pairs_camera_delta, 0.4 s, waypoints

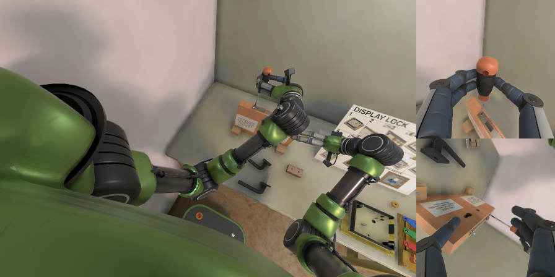R 357 -4 677, -78 -22 59, -56 -17 -81, 90, tips 0 -54 145, 12 53 147, -12 53 146. L 216 -221 633, -33 -65 69, 94 -30 17, 25, tips 0 21 144, 12 -21 146, -12 -21 146. Base. Camera 825, 0 -48 -88

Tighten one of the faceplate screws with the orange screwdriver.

R: position x=+0 y=+0 z=+0 rotation rx=+0.0 ry=+0.1 rz=+0.0 grip=-1 thumb thumb_x=+0 thumb_y=+0 thumb_z=+0 index index_x=+0 index_y=+0 index_z=+0 middle middle_x=+0 middle_y=+0 middle_z=+0 | L: position x=-6 y=+2 z=+5 rotation rx=+0.1 ry=+14.8 rz=+27.5 grip=-15 thumb thumb_x=+0 thumb_y=-27 thumb_z=-12 index index_x=+0 index_y=+25 index_z=-11 middle middle_x=+0 middle_y=+26 middle_z=-11 | base forward=+0 left=+0 turn_left=+0.0
